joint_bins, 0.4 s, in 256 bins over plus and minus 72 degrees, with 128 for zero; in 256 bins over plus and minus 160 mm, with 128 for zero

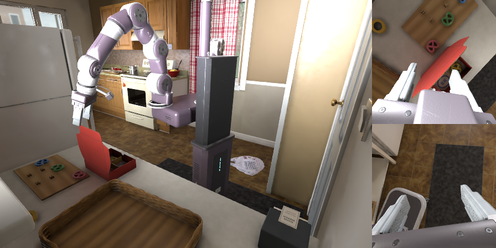R joints 61 9 61 110 90 32 0, 263 -313 128, 46 26 -85, 50 -87 0, 94. L joints 95 4 23 111 31 33 -74, 85 564 296, 27 21 -94, 70 -71 5, 62. Torso joints 763. Base. Camera -769 758 566, 69 -63 -36, -67 -74 1

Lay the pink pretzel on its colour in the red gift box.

128 128 128 128 128 128 128 255 132 144 129 109 129 138 94 169 128 128 128 128
